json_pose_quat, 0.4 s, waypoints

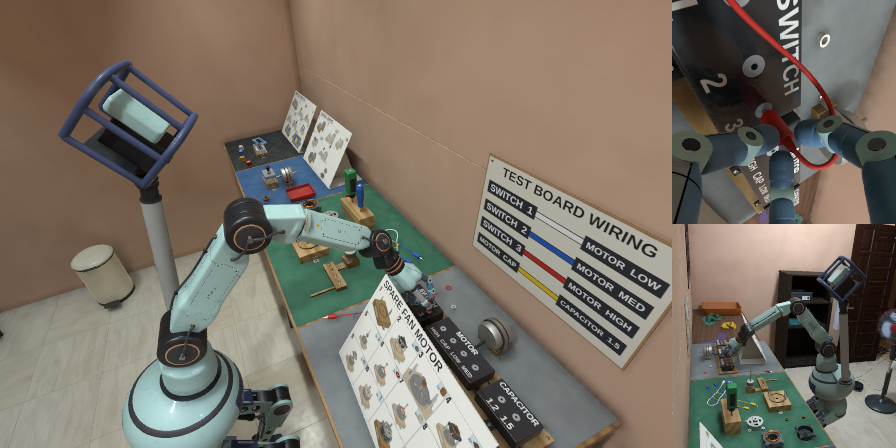R 638 -77 93, 51 -35 -78, 64 -45 62, 13, tips 0 -13 143, 15 8 145, -13 5 143. Base. Camera 251 -664 899, 18 78 -59, 95 -29 -9
{"arm": {"position": [0.638, -0.077, 0.093], "rotation": [0.290, 0.837, 0.438, 0.154], "gripper": 0.013, "thumb": [0.000, -0.013, 0.143], "index": [0.015, 0.008, 0.145], "middle": [-0.013, 0.005, 0.143]}, "base": [0.000, 0.000, 0.000]}

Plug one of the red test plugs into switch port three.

{"arm": {"position": [0.638, -0.076, 0.094], "rotation": [0.286, 0.838, 0.439, 0.152], "gripper": 0.016, "thumb": [0.000, -0.015, 0.146], "index": [0.014, 0.008, 0.146], "middle": [-0.013, 0.008, 0.146]}}
